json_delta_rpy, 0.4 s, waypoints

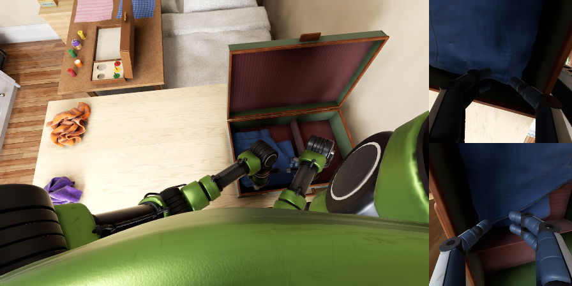R 250 -392 118, 21 0 -98, 98 0 21, 29, tips 0 -24 145, 12 22 147, -12 22 146. L 253 -199 119, 21 1 -98, -98 -1 -21, 29, tips 0 24 145, 12 -23 146, -12 -23 147. Base. Head -8 69. Camera 87 -10 1006, 36 -5 -93, -14 -99 0

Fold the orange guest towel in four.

{"right": {"position": {"x": 11.9, "y": 0.0, "z": 48.8}, "rotation": {"roll": 0.1, "pitch": -14.0, "yaw": 0.0}, "grip": 0.24, "thumb": {"thumb_x": 0.0, "thumb_y": -0.2, "thumb_z": -0.1}, "index": {"index_x": 0.0, "index_y": 0.4, "index_z": 0.1}, "middle": {"middle_x": 0.0, "middle_y": 0.3, "middle_z": 0.1}}, "left": {"position": {"x": 13.0, "y": 0.3, "z": 48.8}, "rotation": {"roll": -0.1, "pitch": -14.1, "yaw": 0.0}, "thumb": {"thumb_x": 0.0, "thumb_y": 0.5, "thumb_z": -0.3}, "index": {"index_x": 0.0, "index_y": -0.4, "index_z": -0.4}, "middle": {"middle_x": 0.0, "middle_y": -0.5, "middle_z": -0.1}}}
